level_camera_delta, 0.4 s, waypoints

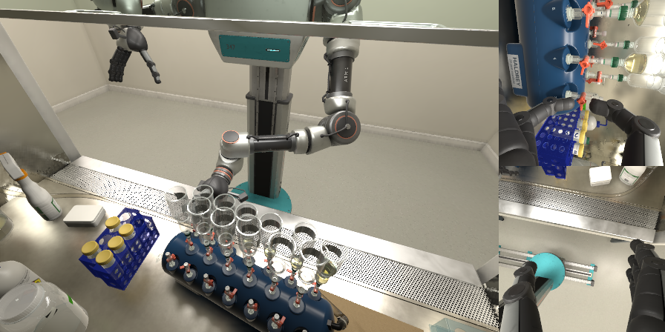R -391 251 788, -5 93 -37, -100 -2 9, 126, tips 0 -75 145, 23 74 147, 0 74 147, -23 74 147. L -135 475 340, -33 20 -92, -11 -98 -18, 18, tips 0 19 129, 23 -103 129, 0 -17 131, -23 -102 129. Base. Camera 592, 0 63 77, 100 0 0

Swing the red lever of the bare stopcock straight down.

R500500500 L500500500500501500488t500495500i500500500m500507500r500501501 B500500500
